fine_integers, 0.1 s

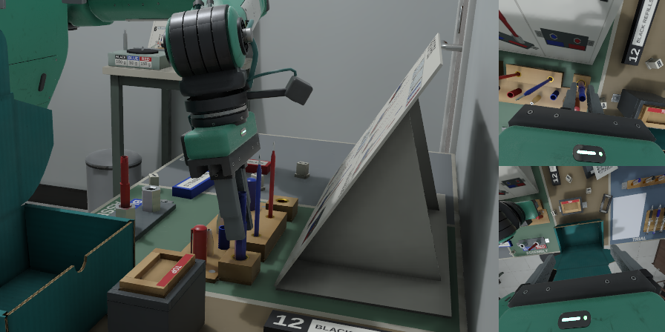R 442 -409 1140, 0 0 -100, 0 -100 0, 110. L 569 -224 885, 21 -1 -98, -4 -100 0, 20. Camera 737 -879 1156, -22 93 -28, 97 25 4
44208,-40899,114009,-31401,-12,33,11000,56936,-22372,88485,31224,-705,3272,2023

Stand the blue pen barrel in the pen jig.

44216,-40912,113979,-31408,-7,17,11000,56925,-22375,88468,31230,-705,3268,0
